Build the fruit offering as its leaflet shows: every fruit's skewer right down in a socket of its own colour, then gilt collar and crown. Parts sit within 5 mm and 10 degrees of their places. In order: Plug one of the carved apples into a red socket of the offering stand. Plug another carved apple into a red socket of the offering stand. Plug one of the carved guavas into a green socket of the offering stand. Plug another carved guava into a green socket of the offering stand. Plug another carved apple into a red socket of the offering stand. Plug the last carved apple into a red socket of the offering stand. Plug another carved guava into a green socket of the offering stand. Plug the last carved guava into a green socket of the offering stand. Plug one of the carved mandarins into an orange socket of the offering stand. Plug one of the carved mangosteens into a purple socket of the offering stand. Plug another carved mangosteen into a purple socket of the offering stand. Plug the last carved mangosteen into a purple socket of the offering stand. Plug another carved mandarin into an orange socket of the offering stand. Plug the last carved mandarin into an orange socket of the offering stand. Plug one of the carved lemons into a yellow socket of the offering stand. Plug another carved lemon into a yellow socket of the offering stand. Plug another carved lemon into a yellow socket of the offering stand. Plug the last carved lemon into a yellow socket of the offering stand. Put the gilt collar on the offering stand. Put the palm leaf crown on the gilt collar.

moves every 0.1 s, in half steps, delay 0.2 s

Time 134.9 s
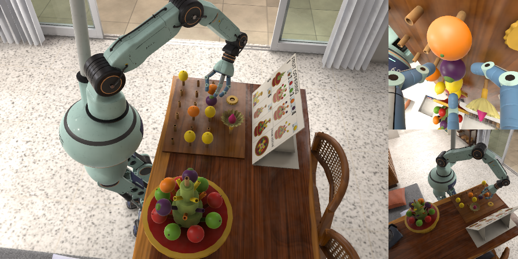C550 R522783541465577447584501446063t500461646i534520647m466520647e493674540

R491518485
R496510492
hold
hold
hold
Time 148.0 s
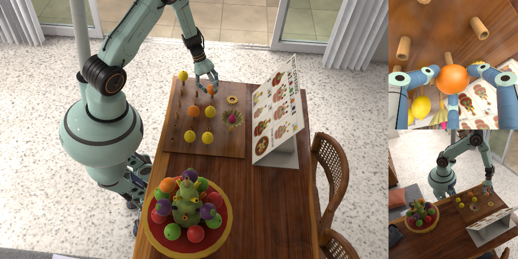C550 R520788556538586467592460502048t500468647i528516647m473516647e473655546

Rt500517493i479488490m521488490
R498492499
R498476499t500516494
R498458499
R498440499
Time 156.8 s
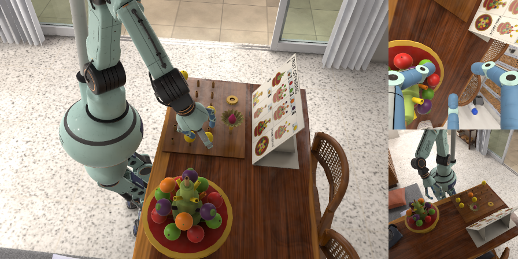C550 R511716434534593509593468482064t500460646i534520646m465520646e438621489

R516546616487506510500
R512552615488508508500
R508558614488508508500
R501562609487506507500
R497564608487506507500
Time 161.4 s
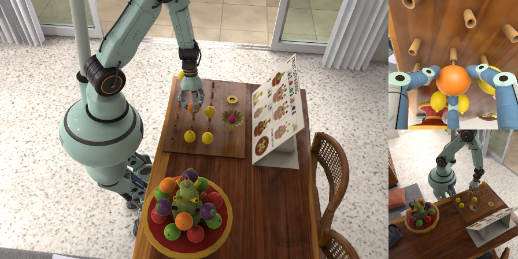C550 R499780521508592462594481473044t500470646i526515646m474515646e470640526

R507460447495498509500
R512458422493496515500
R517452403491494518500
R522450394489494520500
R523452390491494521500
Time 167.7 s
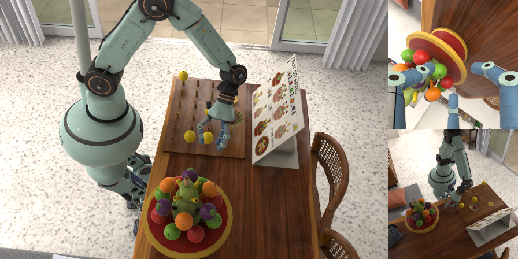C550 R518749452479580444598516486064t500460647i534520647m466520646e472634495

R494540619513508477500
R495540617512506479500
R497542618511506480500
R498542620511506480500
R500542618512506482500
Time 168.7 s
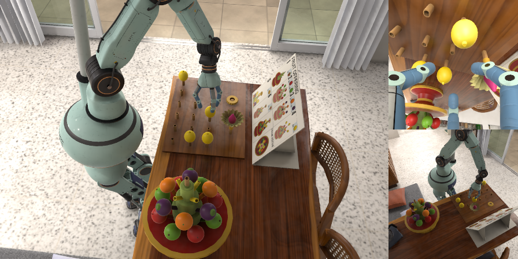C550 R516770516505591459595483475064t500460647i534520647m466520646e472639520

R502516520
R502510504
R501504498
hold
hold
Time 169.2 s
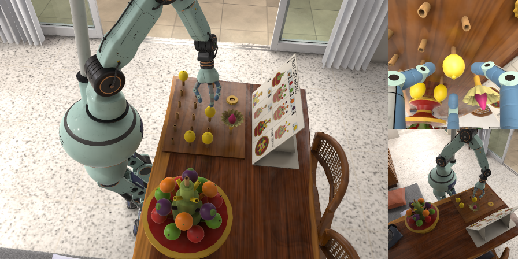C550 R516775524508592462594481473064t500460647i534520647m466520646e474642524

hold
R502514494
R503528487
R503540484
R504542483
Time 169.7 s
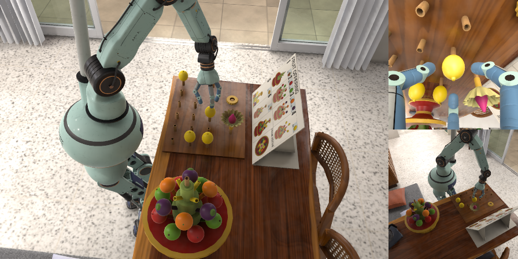C550 R517778523508592462594481473064t500460647i534520647m466520646e476644524

R503536484
R502526488
R501514496
R500504500
hold
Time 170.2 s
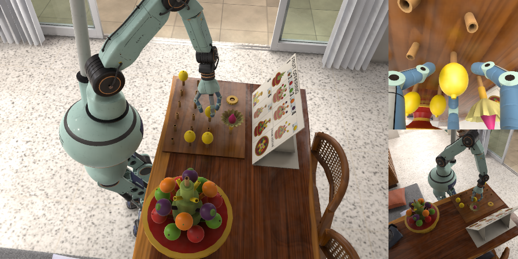C550 R517786520508592462594481473064t500460647i534520647m466520646e481649525

hold
Rt500506500i495497500m505497500
Rt500512500i489494500m510494500
Rt500512500i489494500m510494500
Rt500502499i498499499m501499500
Rt500506498i493495497m507496498
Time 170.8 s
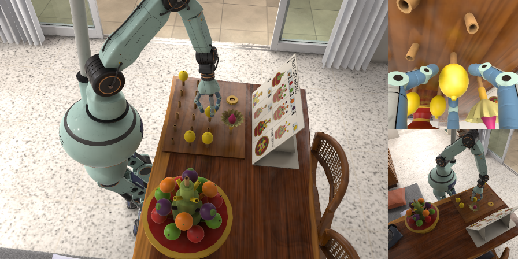C550 R517786520508592462594481473045t500470647i526516647m473516646e481649525

Rt500512495i485491493m515491494
Rt500519493i477487490m522487490
Ri479488490
R500496500
R500484500
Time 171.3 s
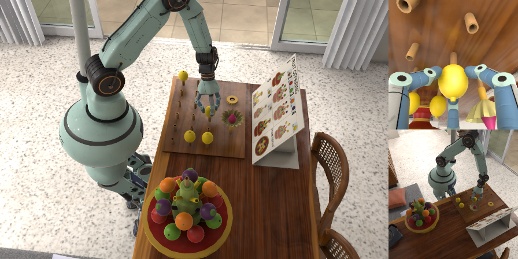C550 R517786520508592462594481473040t500473646i524514646m475514646e481649525

R500466500
R500450500
R499442494499500502500
R497448475497500503500
R496458451495500506500
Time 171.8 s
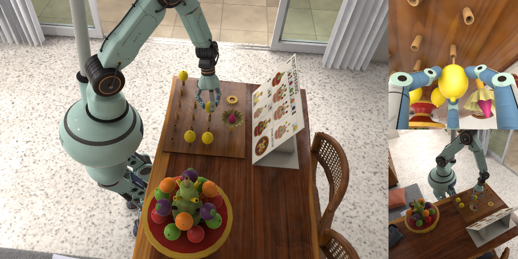C550 R517776519508592462594481473040t500473646i524514646m475514646e476642522

R496456419490500512500
R497446399487498516500
R498438388486498517500
R498436385483498517500
R502436386483498517500
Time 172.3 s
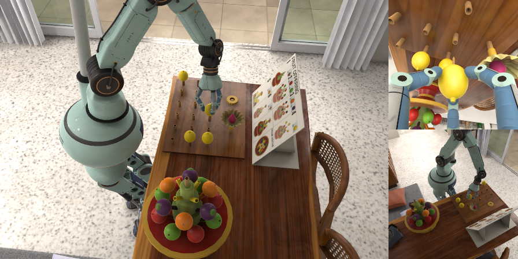C550 R517762497499589455596489476040t500473646i524514646m475514646e470635510

R504434387483498517500
R505434389483498517500
R507434387482498519500
R506436384482498519500
R506436384484498520500
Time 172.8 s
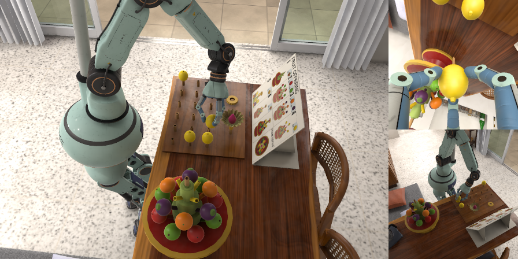C550 R517745466486581443598502479040t500473646i524514646m475514646e466631500

R505438383482498522500
R503442382481498520500
R503448379481498520500
R499452378482498522500
R495460380482498522500
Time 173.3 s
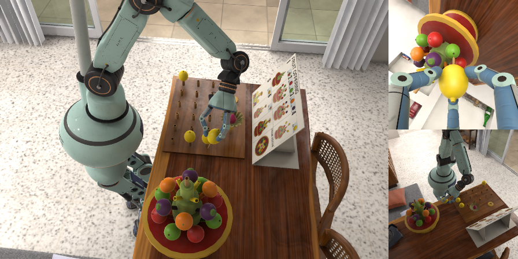C550 R518728434473568432596517479040t500473646i524514646m475514646e468632491

R491468387484498520500
R489480409487498516500
R489490437490498510500
R492500465
R496504486
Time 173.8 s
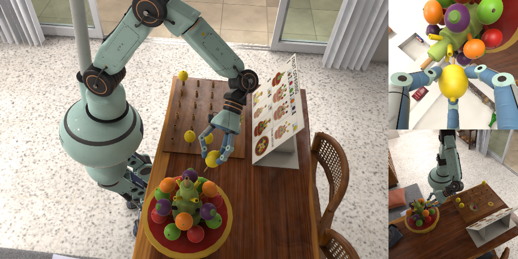C550 R516721408464556425593530478040t500473646i524514646m475514646e472636482

R497504497
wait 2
Rm521489491
R500502500
R494510495499500502500
R488516490496498502500
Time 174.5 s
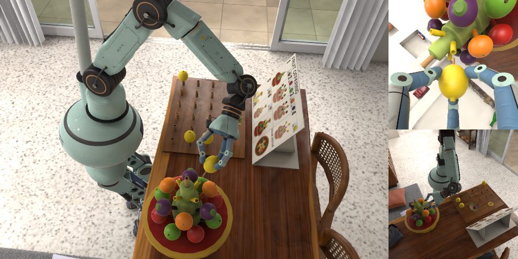C550 R515721406465554424593530478040t500473646i524514646m475514646e472636481

R484518487
R485520490
R483520489
R486518489
R488514490
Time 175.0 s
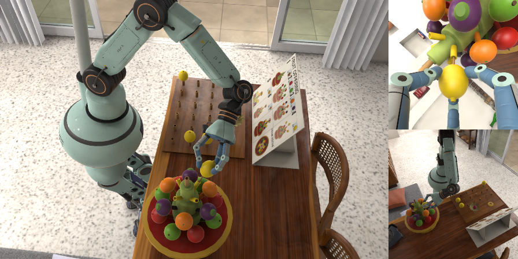C550 R512726403465553423593530478040t500473646i524514646m475515646e473637479

R492510494
R495506496
R497504497
hold
R498502499
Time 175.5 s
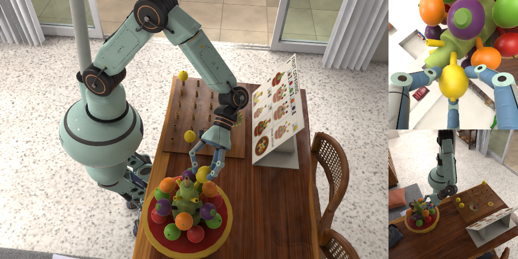C550 R509729401465553423593530478040t500473646i524514646m475515646e473637478

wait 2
Rt500508497i489494496m511494496
Rt500499500i500499500m501500500
Rt500498500i502501500m498501500
Rt500496500i503502500m497502500
Rt500493500i506503500m495503500
Ri506503500m495503500
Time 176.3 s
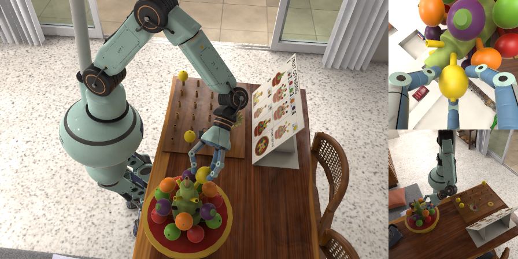C550 R509729401465553423593530478045t500470646i526515646m473516646e473637478

Ri504502501
Rt500498501
R505496507
R509488518
R512482530
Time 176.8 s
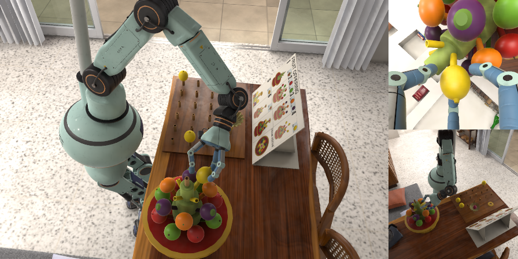C550 R509729401465553423593530478057t500463647i532518647m468519646e473637478

R514482540
R511492553503502500500
R508508573504502498500
R503518592505502497500
R499526610508504493500
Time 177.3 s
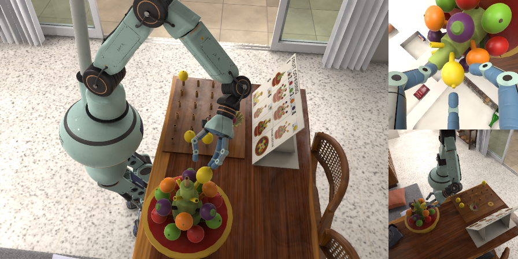C550 R512727415465554424593529478057t500463647i532518647m468519646e472635484

R494532621509506492500
R493534623509506492500
R492534625511504493500
R490534623511504493500
R489534622511506493500
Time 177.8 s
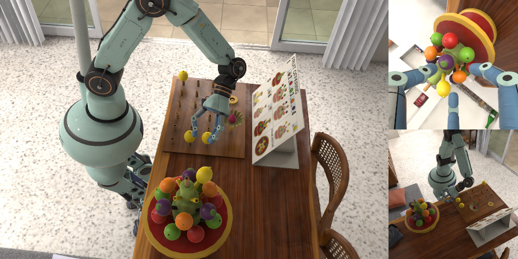C550 R510735447466561429594525477057t500463647i532518647m468519646e471634496

R486534622509506495500
R484534621509506495500
R484534621511506493500
R484534621511506493500
R483534623509504495500
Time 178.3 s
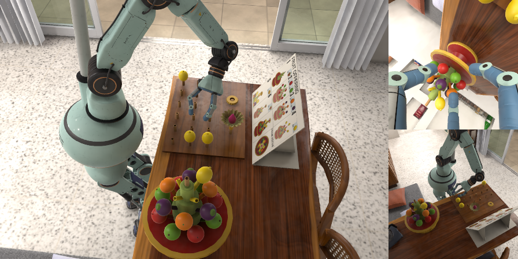C550 R506744480467568435594521475057t500463647i532518647m468519646e471635508

R483534623509504495500
R483532625509506495500
R482532624509506495500
R483532623509506495500
R485532624509506495500
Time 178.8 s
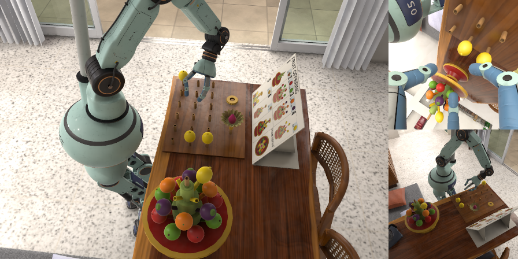C550 R501753513469574441594518473057t500463647i532518647m468519646e472639521

R485532624509504495500
R485532624509504495500
R483532623509506495500
R485532624511506493500
R486532625511506493500
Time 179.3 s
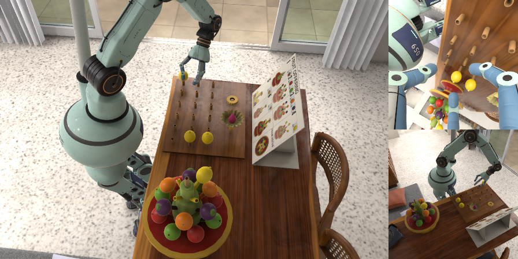C550 R496761546470579447594515470057t500463647i532518647m468519646e472648537

R487532624509506495500
R487532621509506495500
R488530606509504495500
R492526586
R496520553506502499500
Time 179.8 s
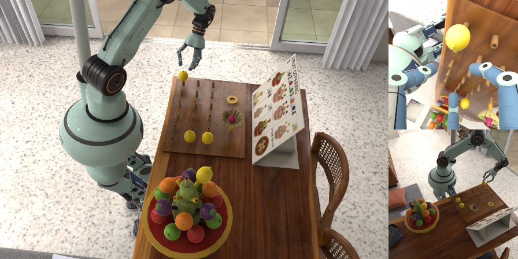C550 R492769579472584454594513467057t500463647i532518647m468519646e471660553

R498516522
R499510504
hold
hold
hold
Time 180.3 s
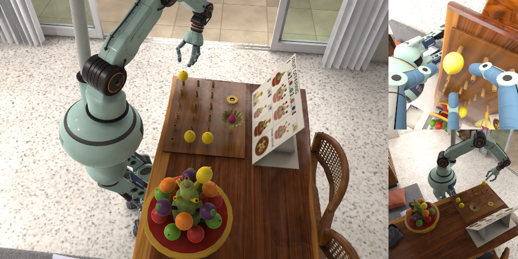C550 R491773585472586456593513466057t500463647i532518647m468519646e471664556

R497512495
R492524488
R488536480
R488542477
R486542479
R488536483
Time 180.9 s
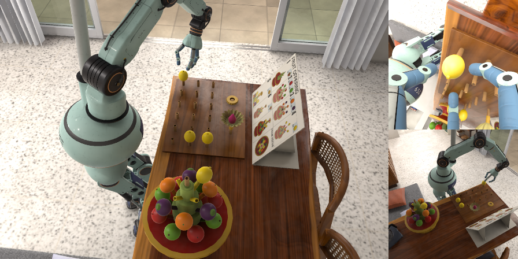C550 R489779582472586456593513466057t500463647i532518647m468519646e471665557

R491526485
R493518489
R497510495
hold
hold
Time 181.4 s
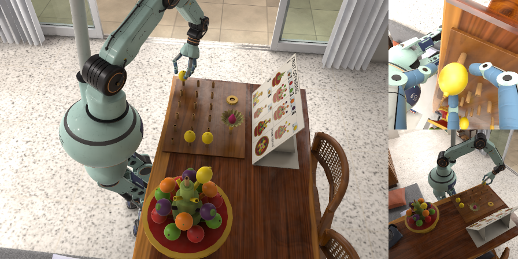C550 R486786578472586456593513466057t500463647i532518647m468519646e472667557

R500500500t500506500i494497500m504497501
Rt500503499i498499499m502499500
Rt500506499i492496498m507496499
Rt500505500i496498500m504498500
Rm504498500
Rt500504501i498498501m503498501
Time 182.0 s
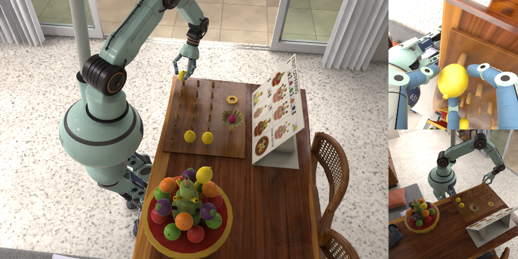C550 R486786578472586457593513466047t500469646i526515646m472516646e472667557

Rt500499500i497498500m501499500
Rt500507498i492495497m508495497
Rt500514495i484491493m516490493
Rt500519492i479488489m522488489
R500498500
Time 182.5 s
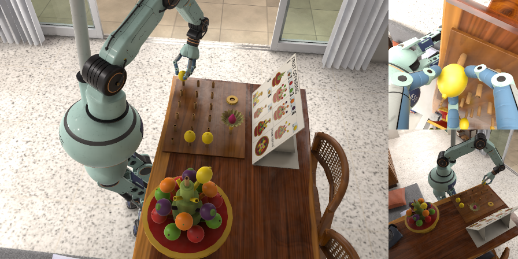C550 R486786578472586457593513466041t500471647i524514646m475515646e472667557

R500484500
R500468500m519487490
R500452500
R499442494498502499500
R499450476495504496500
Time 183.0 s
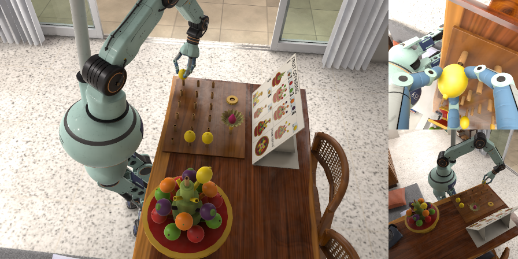C550 R486782578472586457593513466039t500473646i523514646m476515646e471663555

R499462450494506495500
R500462420490510490500
R502454396487514487500
R504452384486516486500
R506452381486514486500
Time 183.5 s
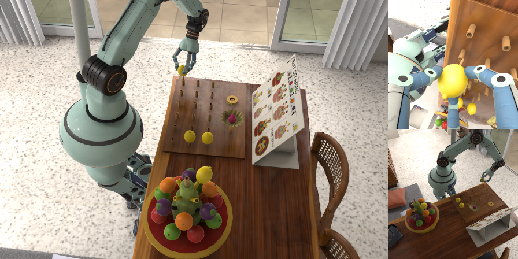C550 R486769565475585454592505460039t500473646i523514646m476514646e468649544

R509452381487512487500
R509450381489512488500
R510450379489512488500
R509452378489510488500
R507454380489510488500i481487490m520488491
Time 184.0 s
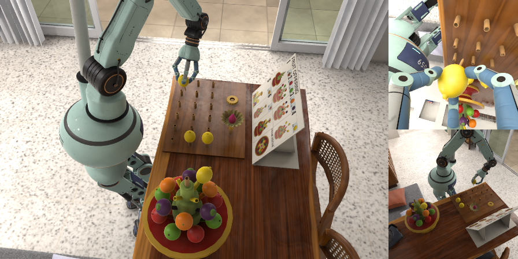C550 R489756533479583449585490449039t500473646i523514646m476514646e462635525

R507452380489510488500
R509452378490510487500
R507454377490510487500
R504456377489510488500
R503456379490508490500
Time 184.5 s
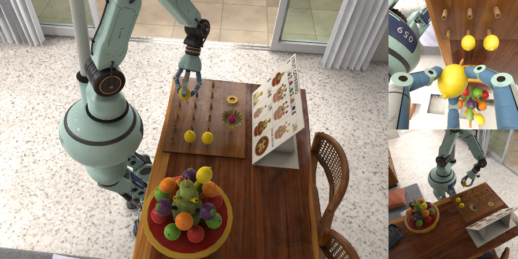C550 R492743500483581444578477442039t500473646i523514646m476515646e451625507

R501456378490508490500
R497458377489510488500
R494460377489510486500
R493460378489510486500
R489462377489510486500
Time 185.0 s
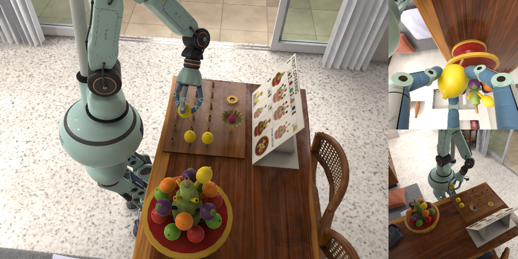C550 R492732466486579440569465437039t500473646i523514646m476515646e438621498

R484466377489510486500
R478468374488510483500
R474470376488512483500
R468476381488512483500
R466484390488510483500
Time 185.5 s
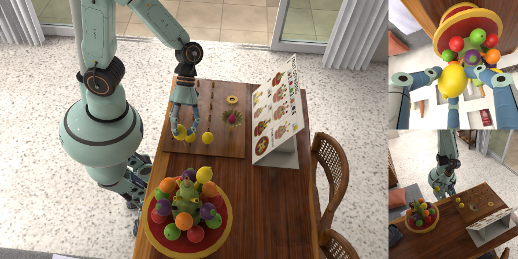C550 R488723433491576436556450434039t500473646i523514646m476515646e431619497

R470494416490508487500
R477500443493506492500
R492504468495502496500
R501506486
R504504495
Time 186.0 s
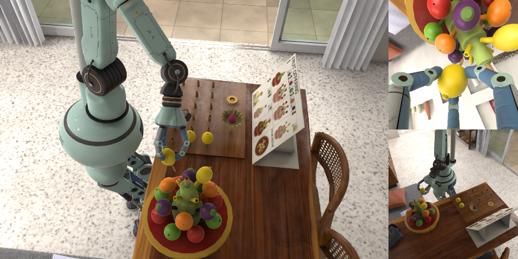C550 R481720410494573432544440433039t500473646i523514646m476515646e433620496

hold
hold
hold
R505506494503500500500
R512514489506498502500
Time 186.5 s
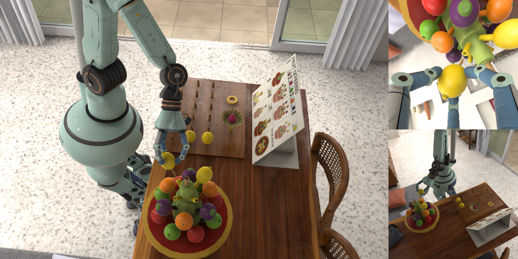C550 R482721409494572431544440433039t500473646i523514646m476515646e434620495

R514518486
R513518484
R511520486
R511518486
R510514488
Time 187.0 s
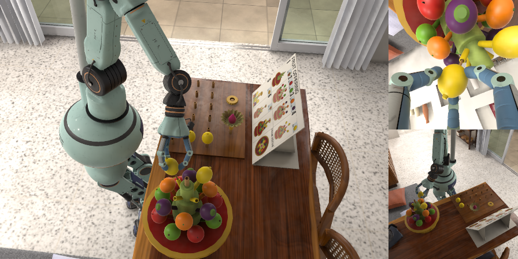C550 R485726405494574433545442432039t500473646i523514646m476515646e440621490

R506510492
R504506495
R503504497
hold
R501502498
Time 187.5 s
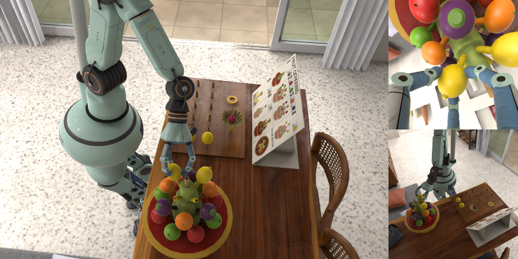C550 R486728403494574433545442432039t500473646i523514646m476514646e443622488

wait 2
Rt500508497i490493496m510493496
Rt500501500i499500500m501500500
Rt500498500i502501500m498501500
Rt500496500i504502500m497502500
Rt500493500i507504500m494504500
Rt500492500i507504500m494504500
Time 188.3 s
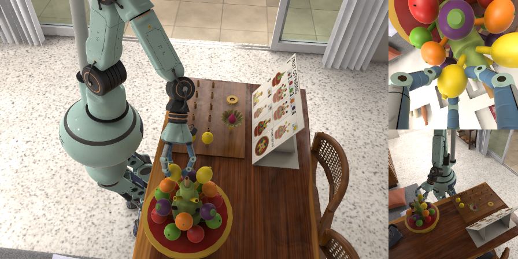C550 R487729403494574433545442432043t500471646i525515646m474515646e444622488

Rt500495500m496502500
Rt500498500i502501500
R499494507
R502482517
R503474528
